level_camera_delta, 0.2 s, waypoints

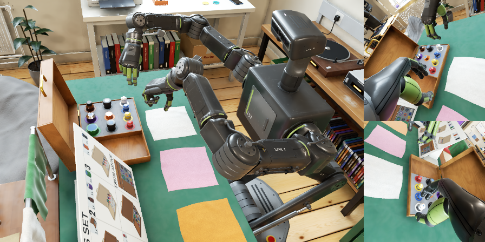R -135 715 979, 1 100 -1, -14 0 -99, 40, tips 15 19 124, 24 74 125, 6 75 125, -10 40 66, -22 39 59. L -28 671 775, -1 100 1, 89 1 -46, 41, tips 15 -19 124, 24 -74 126, 6 -75 125, -10 -40 66, -21 -39 60. Base. Camera 1635, 5 69 72, 100 -8 0

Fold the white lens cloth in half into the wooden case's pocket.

R500500500500501500501t500500500i500500500m500501500r500500500l500500499 L500500500500499500500t500500500i501499500m500499500r500500499l500500500 B504519500
